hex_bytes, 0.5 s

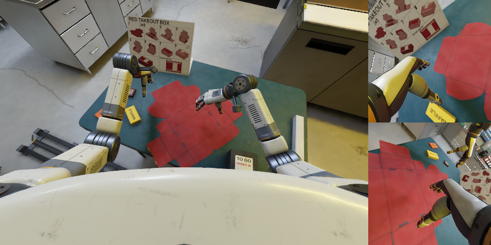R 126 593 386, 1 100 2, -98 1 20, 96, tips 15 -12 123, 21 106 124, 4 106 125, -13 107 122, -28 104 102. L -197 575 517, -3 99 -17, -15 -17 -97, 96, tips 15 12 123, 21 -106 124, 4 -106 125, -13 -107 122, -28 -104 102. Base. Head 0 62. Camera 1457, 0 88 47, 100 0 0

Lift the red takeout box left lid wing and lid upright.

8CD8CE8D47F681D73D04D80283F80D8007C080D8017C08008017C18008007DA8197F97C08407AC8147D81A180078080D80088680D80088680080088D80080086683A800800800800800
